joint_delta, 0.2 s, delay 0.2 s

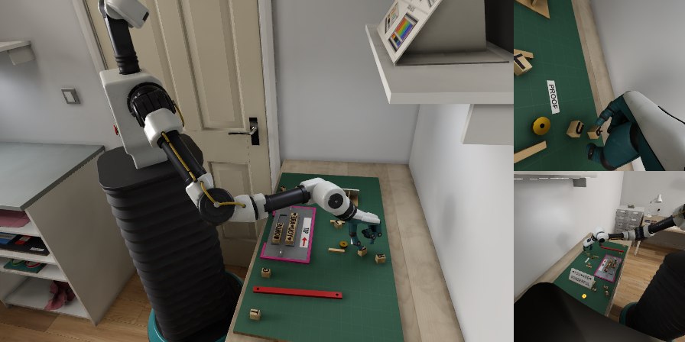R joints 9 45 78 31 -51 -10, 470 -594 69, 0 -33 -94, 100 0 0, 17, tips 15 24 124, 16 69 125, 6 43 74, -10 41 66, -21 39 60. Torso joints 459. Base. Camera -90 -1103 789, 34 78 -52, 89 -45 -9

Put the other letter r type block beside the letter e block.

R666412305275471663499t500500500i500500500m500500500l500500500
